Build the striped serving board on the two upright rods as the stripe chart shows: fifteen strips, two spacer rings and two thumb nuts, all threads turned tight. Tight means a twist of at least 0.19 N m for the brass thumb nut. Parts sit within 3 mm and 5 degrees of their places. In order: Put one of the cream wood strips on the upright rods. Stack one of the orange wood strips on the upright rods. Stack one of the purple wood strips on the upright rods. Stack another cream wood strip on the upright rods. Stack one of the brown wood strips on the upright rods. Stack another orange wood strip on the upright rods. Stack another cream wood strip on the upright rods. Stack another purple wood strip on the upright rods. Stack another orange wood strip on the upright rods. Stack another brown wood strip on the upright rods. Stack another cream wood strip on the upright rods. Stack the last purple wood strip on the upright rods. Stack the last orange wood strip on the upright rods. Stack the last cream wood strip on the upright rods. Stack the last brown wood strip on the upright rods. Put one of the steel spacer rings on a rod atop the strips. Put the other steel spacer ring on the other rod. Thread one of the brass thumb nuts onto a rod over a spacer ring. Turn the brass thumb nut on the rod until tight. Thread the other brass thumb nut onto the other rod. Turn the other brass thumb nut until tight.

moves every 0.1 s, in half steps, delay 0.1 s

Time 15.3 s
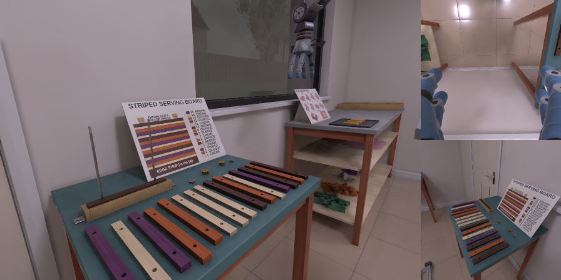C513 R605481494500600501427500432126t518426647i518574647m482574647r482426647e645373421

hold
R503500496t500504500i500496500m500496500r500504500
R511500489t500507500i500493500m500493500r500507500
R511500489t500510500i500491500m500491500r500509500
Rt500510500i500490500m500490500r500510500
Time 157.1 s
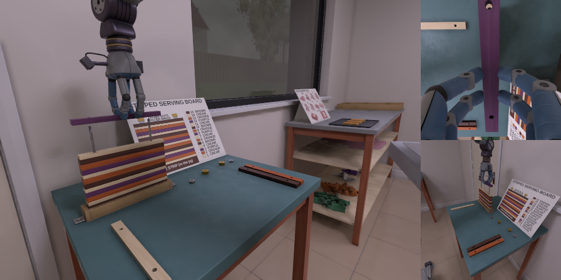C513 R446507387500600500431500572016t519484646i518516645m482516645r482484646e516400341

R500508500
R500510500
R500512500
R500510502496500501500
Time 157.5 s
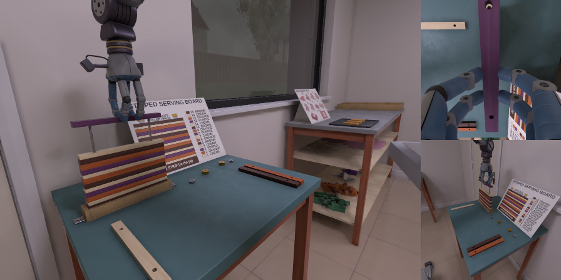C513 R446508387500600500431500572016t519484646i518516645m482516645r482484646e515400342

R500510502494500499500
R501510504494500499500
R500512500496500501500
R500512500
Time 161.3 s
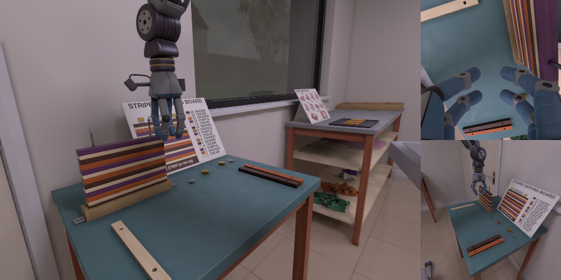C513 R475521382500600500455500589026t519479646i518521647m482521647r482479646e527390341

R598536554500550498500
R600536552500550498500
R600536552500550500500
R598538554500550500500
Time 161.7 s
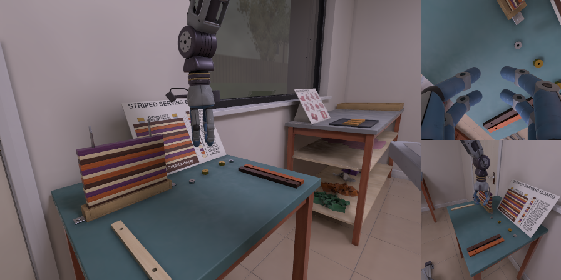C513 R496528393500600500491500600026t519479646i518521647m482521647r482479646e535391351

R598538554502550498500
R598536552502550498500
R598536552502550500500
R598536552500550500500
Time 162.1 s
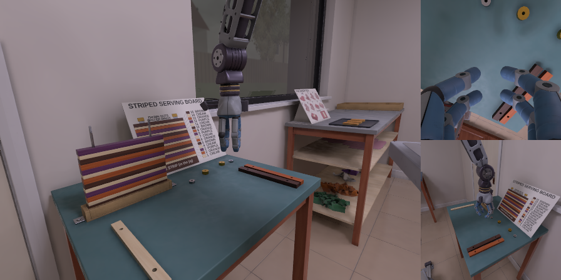C513 R520537406500600500532500595026t519479646i518521647m482521647r482479646e546395365

R598538552500550498500
R596538552502548498500
R591540549502546498500
R572540539500536500500
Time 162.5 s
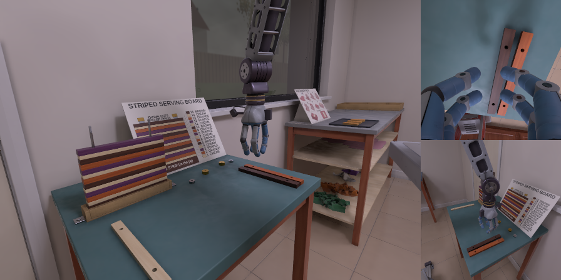C513 R538544416500600500561500579026t519479646i518521647m482521647r482479646e555399373

R539540521500520500500
R515532508
R504516501502502498500
hold
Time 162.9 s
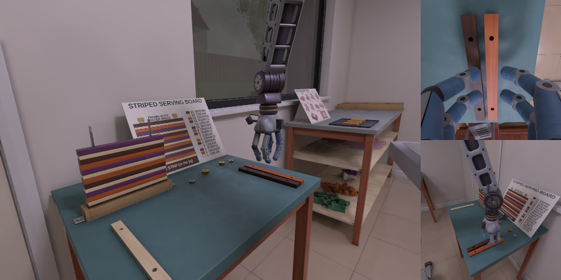C513 R548552421500600499574501568026t519479646i518521647m482521647r482479646e560406380

hold
hold
R509506491
R519510479
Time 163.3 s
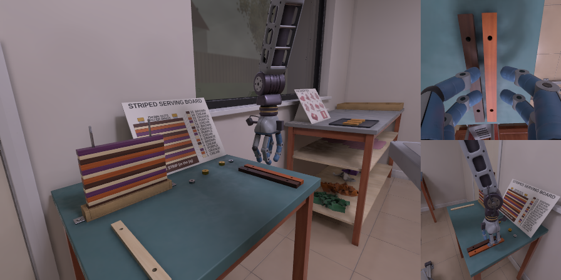C513 R548553421501600500574500567026t519479646i518521647m482521647r482479646e560406380

R531514474
R535518473
R524526485
R509530495
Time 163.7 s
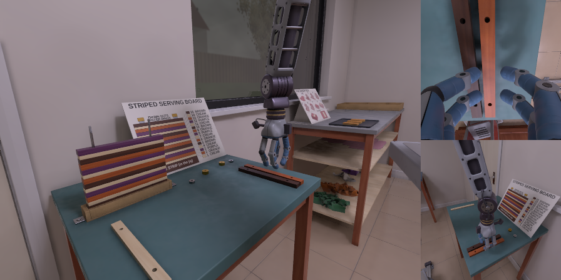C513 R554556416500600500574500567026t519479646i518521647m482521647r482479646e563406381

R500526500
R500514500
R500506500
R500504500
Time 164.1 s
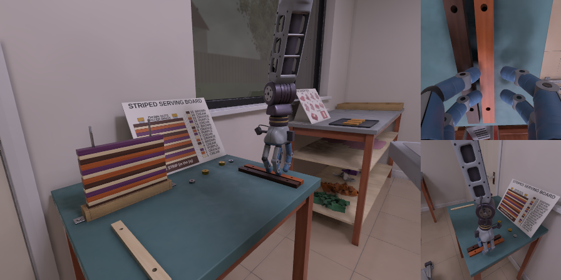C513 R555561416501600500574500567026t519479646i518521647m482521647r482479646e563410384

R503502504
R507500507
R511500511
R511500511
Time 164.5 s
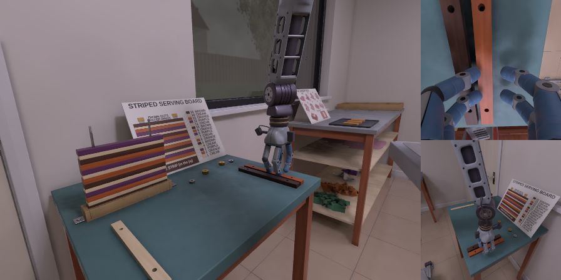C513 R556561416501600500574500567026t519479646i518521647m482521647r482479646e563410384

R509500509
R507500505
hold
R500498500
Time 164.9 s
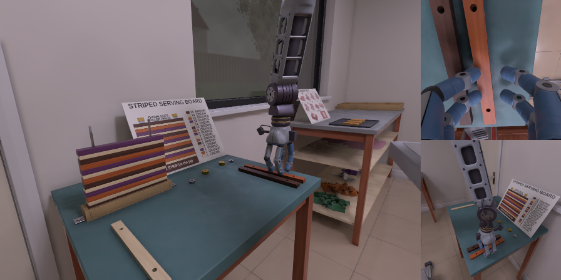C513 R558561418501600500574500567026t519479646i518521647m482521647r482479646e565411385

R496496497
R493496493
hold
R498500498
